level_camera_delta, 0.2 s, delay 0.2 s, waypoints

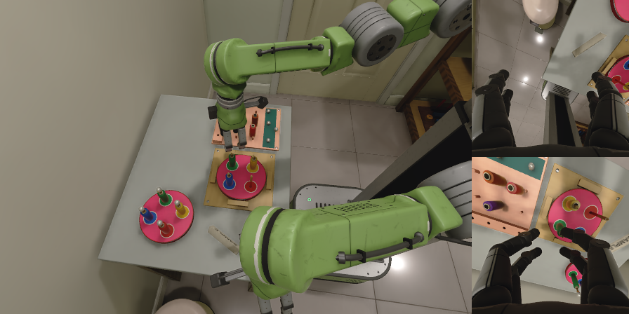R -16 572 403, 0 100 1, 24 1 -97, 32, tips 18 -24 146, 18 24 147, -18 23 146, -18 -23 146. L 49 532 56, 1 100 0, -26 0 96, 126, tips 18 74 147, 18 -74 147, -18 -74 147, -18 74 147. Base. Camera 696, -1 86 51, 100 1 0

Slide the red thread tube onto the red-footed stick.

R544525574499476499501t500500500i500501499m500501500r500499501 L501499501500501501500 B500500500
